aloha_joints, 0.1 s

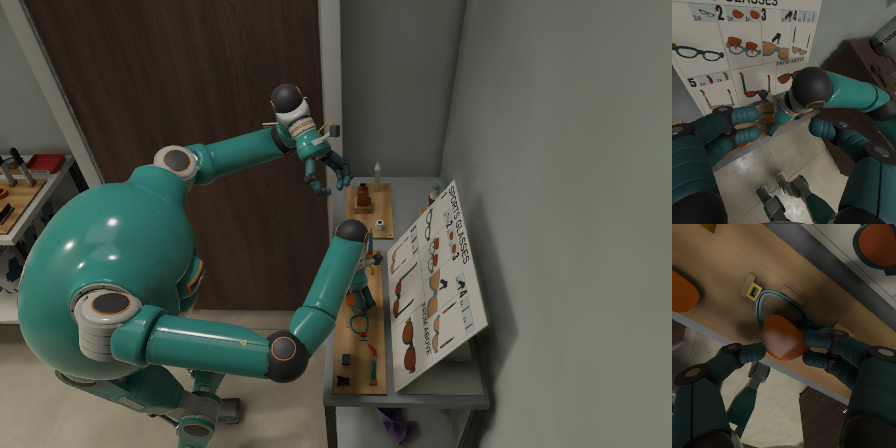R joints 104 34 -60 84 80 -100 125, 538 -6 31, 0 1 -100, 56 -83 -1, 36, tips 0 -27 129, 12 27 130, -12 26 130. L joints 92 57 -10 119 -95 94 -42, 506 93 306, 47 -59 -65, -52 -79 33, 49, tips 0 34 130, 12 -32 131, -12 -32 131. Torso joints 367. Camera 529 -755 1010, -2 72 -69, 100 1 -2
[1.613, 1.000, -0.181, 2.082, -1.666, 1.642, -0.725, 0.39, 0.000, 0.034, 0.130, 0.012, -0.032, 0.131, -0.012, -0.032, 0.131, 1.821, 0.592, -1.040, 1.457, 1.389, -1.742, 2.187, 0.29, 0.000, -0.027, 0.129, 0.012, 0.027, 0.130, -0.012, 0.026, 0.130, 0.367]

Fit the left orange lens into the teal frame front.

[1.612, 0.999, -0.180, 2.083, -1.666, 1.641, -0.726, 0.39, 0.000, 0.033, 0.130, 0.012, -0.032, 0.131, -0.012, -0.032, 0.131, 1.841, 0.541, -1.051, 1.364, 1.369, -1.721, 2.128, 0.17, 0.000, -0.025, 0.128, 0.012, 0.024, 0.129, -0.012, 0.024, 0.129, 0.367]
